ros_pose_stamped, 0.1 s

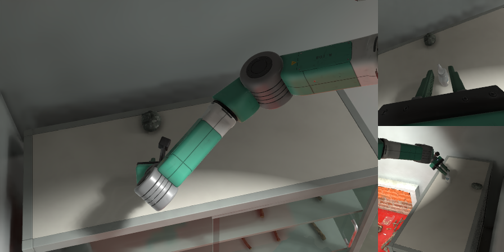R 529 -214 85, -15 -79 -60, -98 18 0, 34. Base. Camera 587 586 1100, -11 -66 -74, -98 21 -4
pose: {position: {x: 0.5288, y: -0.2145, z: 0.0851}, orientation: {x: 0.572, y: -0.686, z: 0.287, w: 0.346}}
gripper: {position: 0.0340}
base: {forward: 0.0000, left: 0.0000, turn_left: 0.000}

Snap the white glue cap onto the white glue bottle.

pose: {position: {x: 0.5287, y: -0.2147, z: 0.0856}, orientation: {x: 0.580, y: -0.687, z: 0.281, w: 0.337}}
base: {forward: -0.0001, left: 0.0000, turn_left: 0.000}
